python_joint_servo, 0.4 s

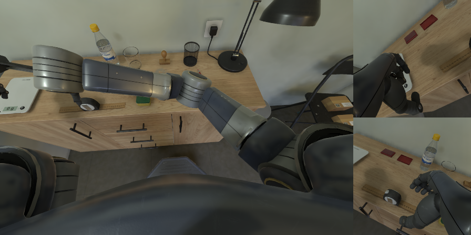R joints -32 75 -57 77 26 -93 92, 380 300 189, -4 43 -90, 100 8 0, 66, tips 15 6 124, 21 87 126, 4 87 125, -13 88 122, -28 89 109. L joints 97 69 -53 80 78 -87 -28, 371 593 146, 0 0 -100, -100 0 0, 28, tips 16 -17 107, 16 -77 107, 6 -44 74, -9 -40 66, -21 -39 59. Torso joints 495. Camera 94 -1 534, 43 -3 -90, -8 -100 0
right.servo_j([-0.561, 1.302, -0.987, 1.350, 0.457, -1.629, 1.602])
right.gripper.move(0.066)
right.move_thumb(0.015, 0.006, 0.124)
right.move_index(0.021, 0.087, 0.126)
right.move_middle(0.004, 0.087, 0.125)
right.move_ring(-0.013, 0.088, 0.122)
right.move_little(-0.028, 0.089, 0.109)
left.servo_j([1.693, 1.205, -0.917, 1.398, 1.354, -1.525, -0.490])
left.gripper.move(0.028)
left.move_thumb(0.016, -0.017, 0.107)
left.move_index(0.016, -0.077, 0.107)
left.move_middle(0.006, -0.044, 0.074)
left.move_ring(-0.009, -0.040, 0.066)
left.move_little(-0.021, -0.039, 0.059)
torso.move(0.495)

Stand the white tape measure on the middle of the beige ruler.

finish()
